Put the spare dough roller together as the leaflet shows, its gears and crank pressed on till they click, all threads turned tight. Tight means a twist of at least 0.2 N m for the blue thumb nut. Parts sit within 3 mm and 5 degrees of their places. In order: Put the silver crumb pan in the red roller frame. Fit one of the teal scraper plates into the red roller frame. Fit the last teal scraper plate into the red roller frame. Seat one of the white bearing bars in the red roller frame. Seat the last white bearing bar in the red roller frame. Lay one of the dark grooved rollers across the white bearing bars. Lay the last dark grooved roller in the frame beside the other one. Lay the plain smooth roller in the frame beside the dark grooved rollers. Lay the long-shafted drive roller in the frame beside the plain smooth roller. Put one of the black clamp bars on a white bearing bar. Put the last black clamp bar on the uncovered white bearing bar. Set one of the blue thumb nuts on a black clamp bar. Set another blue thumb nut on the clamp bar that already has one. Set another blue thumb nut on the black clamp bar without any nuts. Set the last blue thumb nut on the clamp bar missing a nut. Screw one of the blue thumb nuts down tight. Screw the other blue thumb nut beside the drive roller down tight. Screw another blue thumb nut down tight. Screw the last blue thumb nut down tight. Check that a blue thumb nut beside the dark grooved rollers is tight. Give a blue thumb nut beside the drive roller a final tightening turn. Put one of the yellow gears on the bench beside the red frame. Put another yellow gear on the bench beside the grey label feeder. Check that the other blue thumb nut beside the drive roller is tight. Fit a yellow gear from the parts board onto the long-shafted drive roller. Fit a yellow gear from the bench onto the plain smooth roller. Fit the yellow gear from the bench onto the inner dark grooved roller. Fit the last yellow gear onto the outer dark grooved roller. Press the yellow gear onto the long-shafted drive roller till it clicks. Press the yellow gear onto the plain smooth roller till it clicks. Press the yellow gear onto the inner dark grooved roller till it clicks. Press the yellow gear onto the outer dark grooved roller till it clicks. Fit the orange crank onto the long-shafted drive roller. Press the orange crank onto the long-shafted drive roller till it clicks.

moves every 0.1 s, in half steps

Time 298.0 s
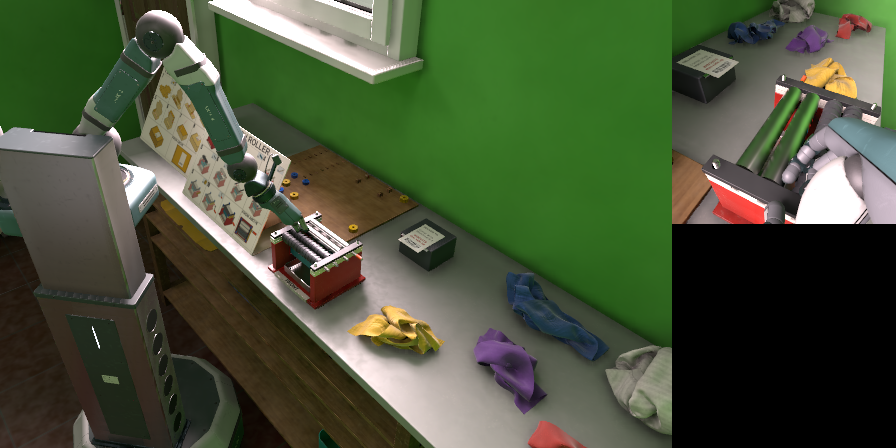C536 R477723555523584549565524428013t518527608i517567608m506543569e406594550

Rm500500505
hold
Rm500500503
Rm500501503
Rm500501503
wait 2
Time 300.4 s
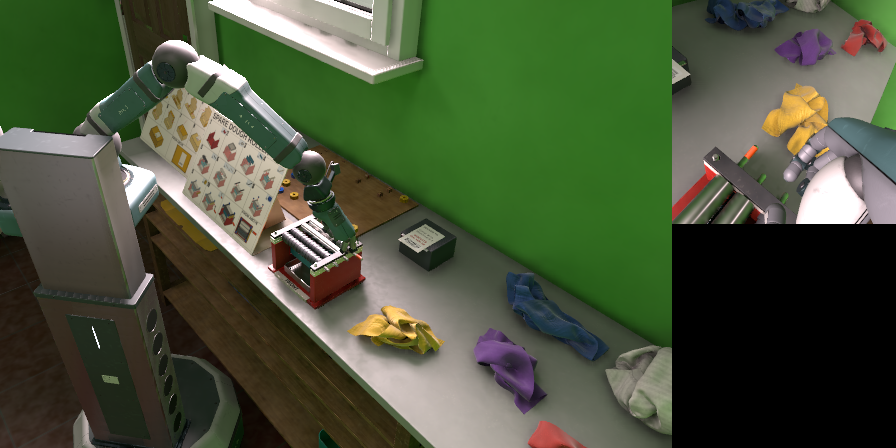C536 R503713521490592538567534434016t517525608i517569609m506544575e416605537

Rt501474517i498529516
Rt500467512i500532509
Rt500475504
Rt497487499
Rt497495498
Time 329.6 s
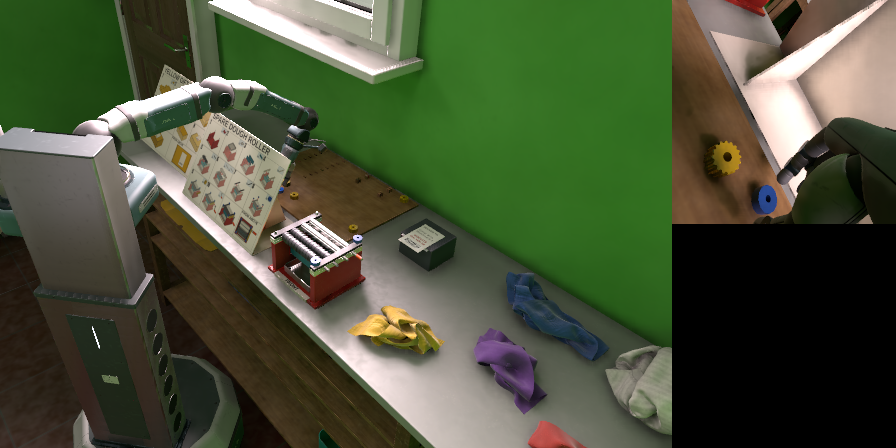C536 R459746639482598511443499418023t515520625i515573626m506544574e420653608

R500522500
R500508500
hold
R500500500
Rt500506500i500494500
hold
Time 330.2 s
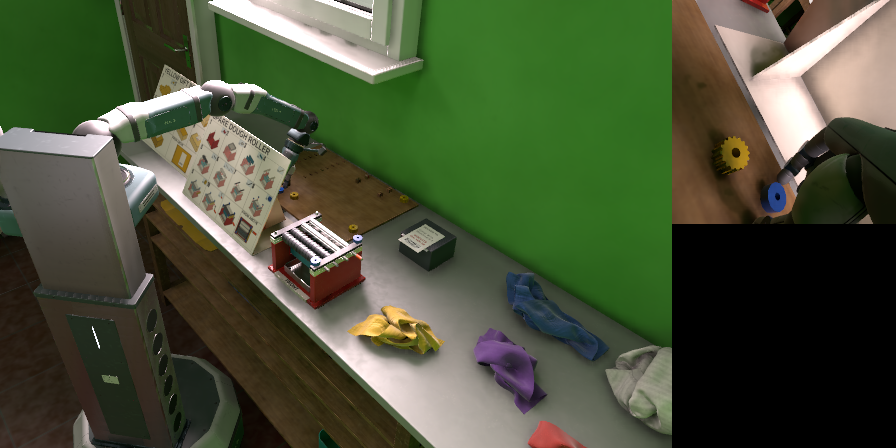C536 R459748639482598512443500418022t515521625i515572626m506544574e420655608

Rt500506500i500494500
Rt500505500i500493500
Rt500505500i500494500
Rt499505500i500493500
Rt499502499i500496499
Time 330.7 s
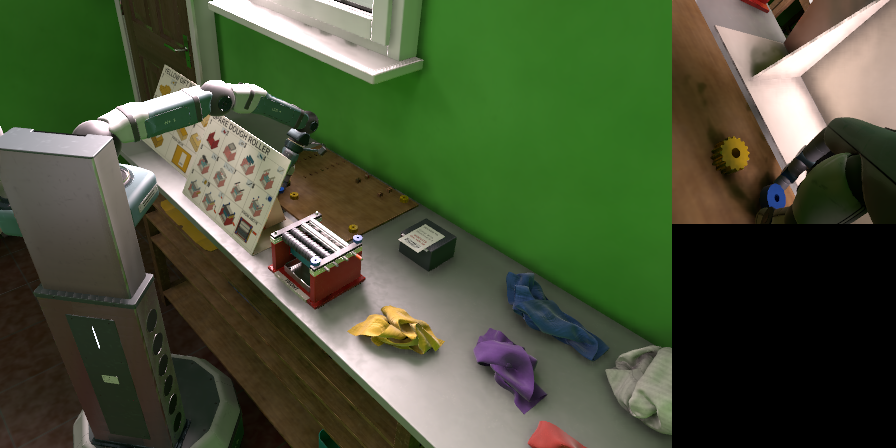C536 R459748639482598512443500418011t515528625i515564626m506544574e420655608

Rt500505498i501493498m500500498
R500496500t501508498i501491497m500500497
R500474500t501509498m500500497
R500444500t501510498i501492498m500500497
R504412495504498500500m500500497
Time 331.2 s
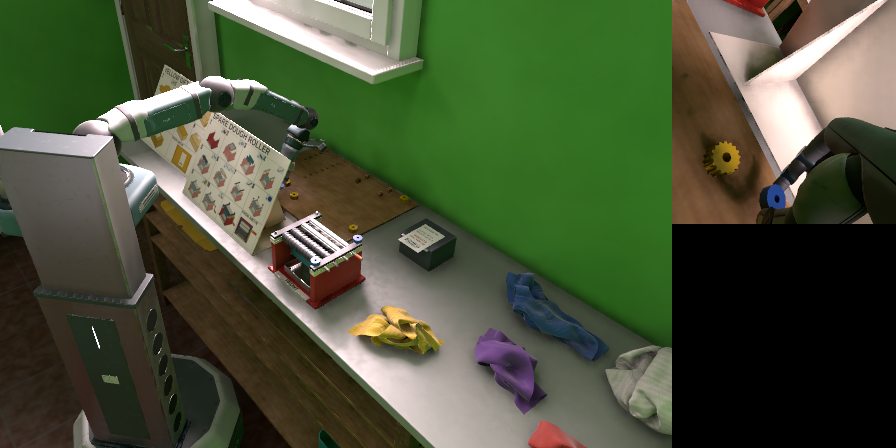C536 R459743639482598512443500418010t515529624i515562626m507544571e420651607

R513392488511494500500t501509498m500500497
R536388469525484501500
R555402446539474500500i502491497m500500497
R575424424549462495500
R582444410553454491500
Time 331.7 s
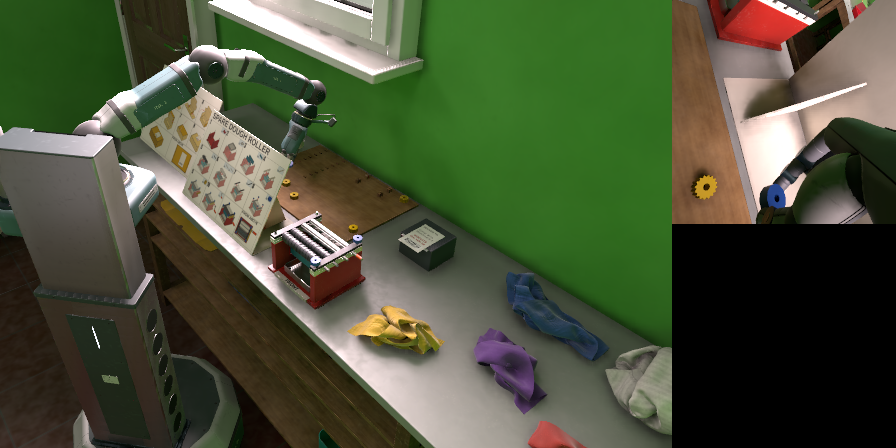C536 R467719631480593530455518413010t515529625i516562626m507544567e420625595

R584456404551446485500i501491498m500500497
R581462403547442479500
R575464400541438473500
R568464396531436469500m500501498
R552468389525432464500
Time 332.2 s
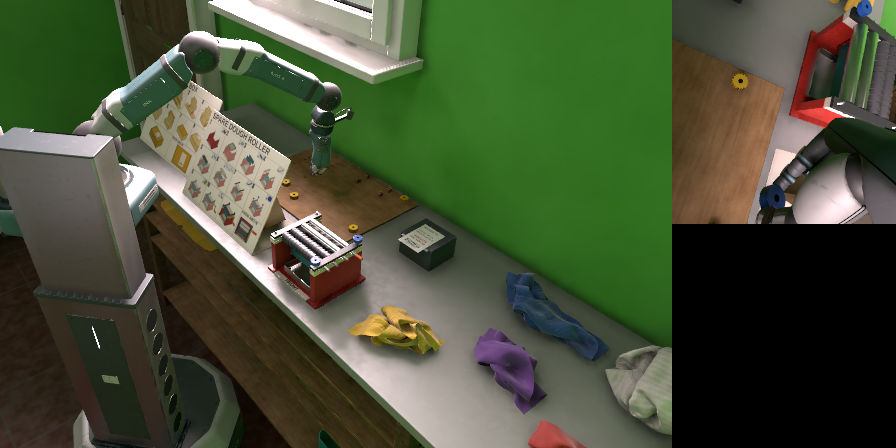C536 R490707603471579554512559420010t515529625i516562626m507544564e420611573

R530474383517430462500
R502484379508426458500
R474494378498424456500
R451502384490424455500
R436506389481424456500
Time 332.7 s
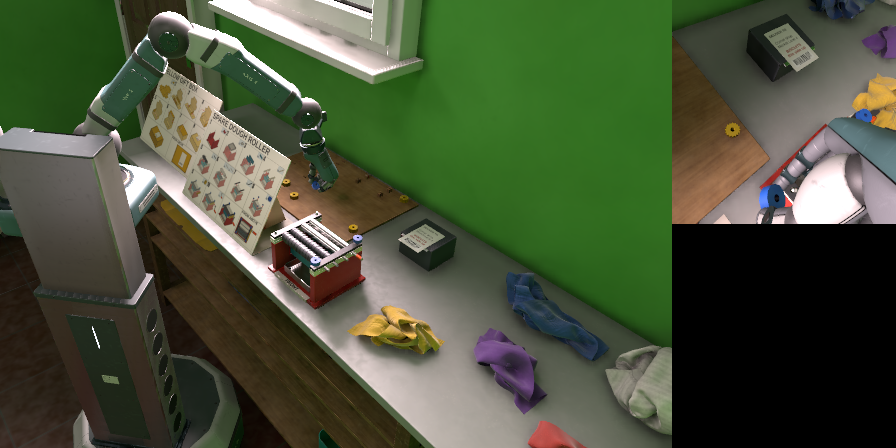C536 R490704575469586541570549449010t515529625i516562626m507545563e407595557

R423510395470424456500
R416512401460426459500
R413518410455428461500
R414526424451436466500
R433536446458452475500
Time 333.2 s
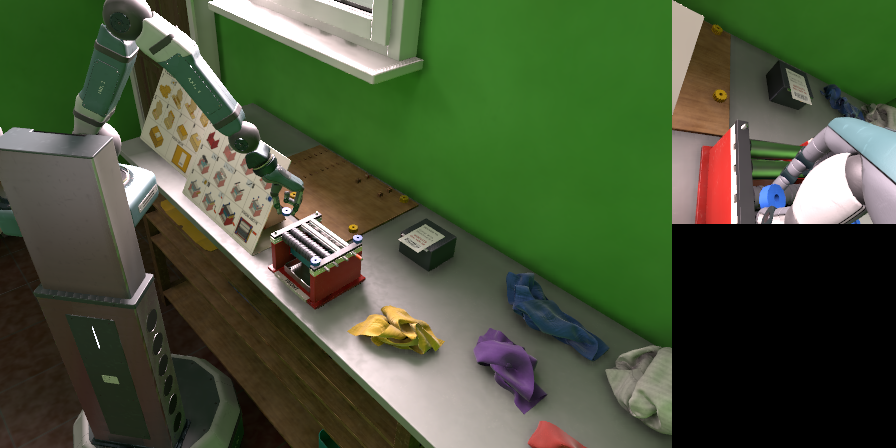C536 R469708547495600492600506504010t515529625i516562626m507545563e389584551

R459542467472472485500
R483532483486488492500
R495512492494496498500
R499500497
hold
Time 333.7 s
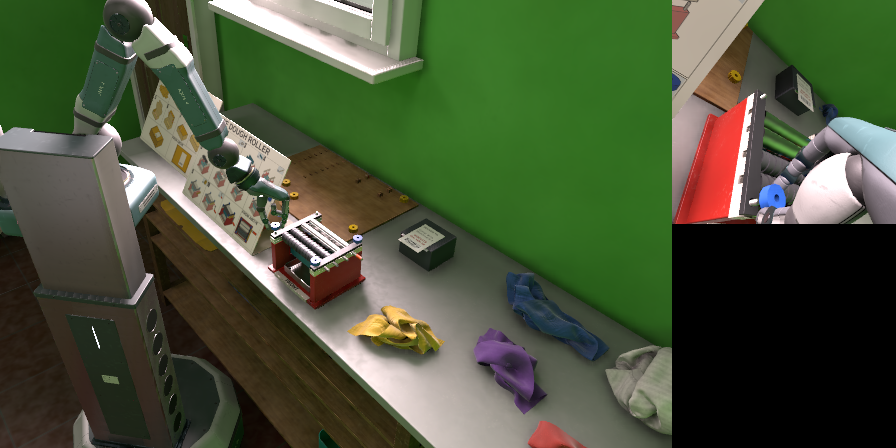C536 R463714542504598479599499517010t515529625i516562626m507545563e391585549

hold
R501506503500500504500
R499510502
R499508502501500503500
hold
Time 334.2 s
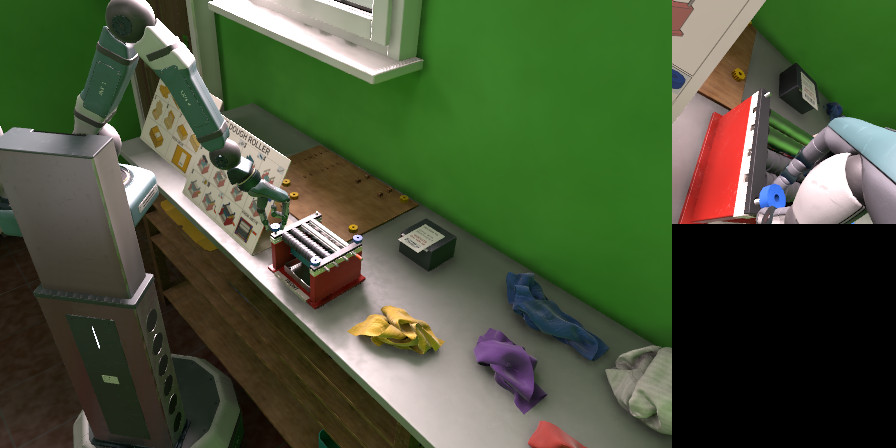C536 R463715542502598479599501517010t515529625i516562626m507545563e392586549

R499508502
R498514499
R500512500
hold
hold
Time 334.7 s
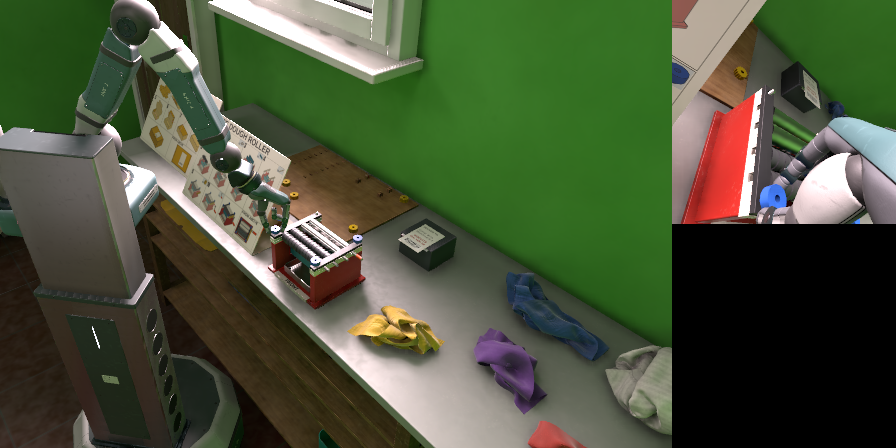C536 R463717542502598479599501517010t515529625i515562626m507545563e394586549

Rt502509498
Rt502507499i501493498
Rt500502499i500498499
Rt500499500i500501500
Rt500497500i500503500
Rt500495500i500505500
Rt500489500i500512499m500499505
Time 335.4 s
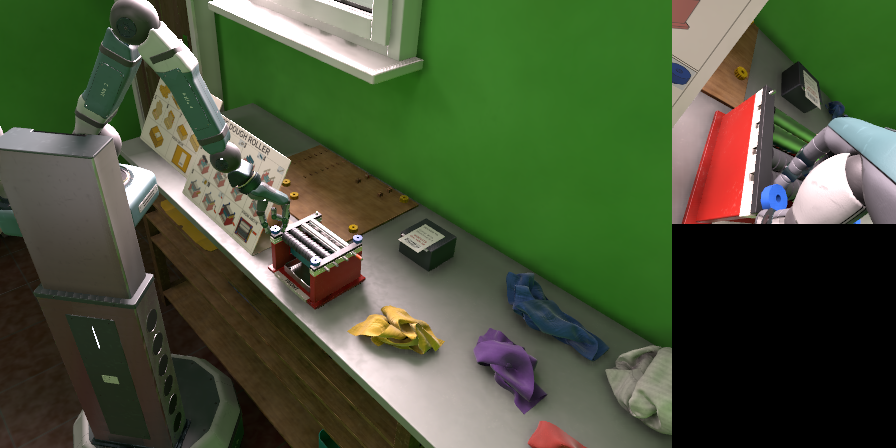C536 R463717543502598479599502517015t515526625i515566626m507545563e394587549

Rt500494500i500509500m500499506
Ri500505500m500500506
Rm500500506
Ri500499500m499500505
Rm499499504
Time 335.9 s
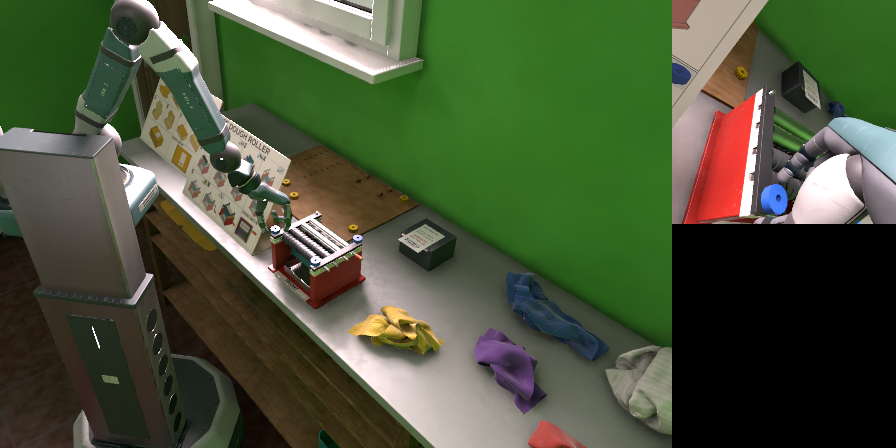C536 R463717543502598479599502517024t515520625i515574626m507544572e394587549

R500498500
R500494500
R500470500m500500501
R505448504500498500500
R528436526500492500500
